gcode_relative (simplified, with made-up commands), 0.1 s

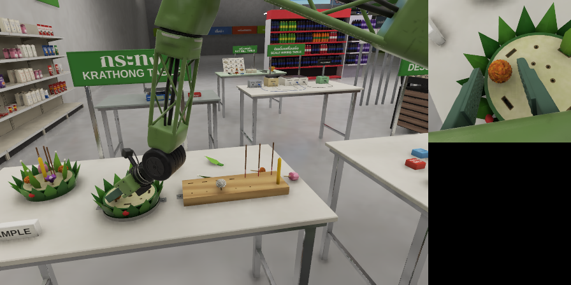R 996 281 69, 76 25 -60, 31 -95 0, 50. Base. Camera 328 597 490, 60 -71 -36, -77 -63 -3

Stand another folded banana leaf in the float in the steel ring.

G91 G1 X-5.1 Y-8.8 Z8.7 A-1.2 B2.2 C0.2 S49.8
